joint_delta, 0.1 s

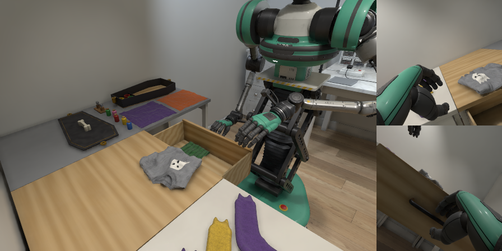R joints -38 10 -5 80 5 49 1, 248 -222 666, 76 7 -65, 64 6 76, 35, tips 15 22 125, 21 71 126, 4 71 126, -13 72 122, -28 75 109. L joints 19 46 -52 121 -20 -46 85, 478 69 901, 48 -33 -81, -86 -1 -50, 40, tips 15 -19 124, 21 -74 125, 4 -75 125, -12 -75 122, -27 -77 110. Torso joints 304. Base. Camera 1037 405 1330, -58 -64 -50, -72 69 -5

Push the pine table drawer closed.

R515511485495523491486499t500500500i500500500m500500500r500501500l500500500 L500500500501500499500499t500500500i500500500m500500500r500500500l500500500
